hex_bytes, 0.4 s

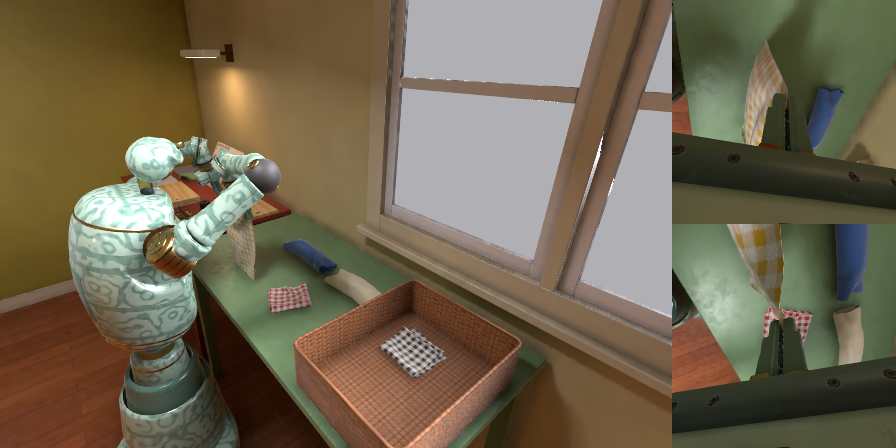R -316 527 1188, 22 96 16, 77 -28 58, 2. L -479 524 1398, 21 96 17, 77 -27 58, 2. Base. Camera 819, 0 43 90, 100 0 0

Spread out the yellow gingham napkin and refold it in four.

7F79359EF8657F37F4FFF8009379F78627FB7FCFFF800800800
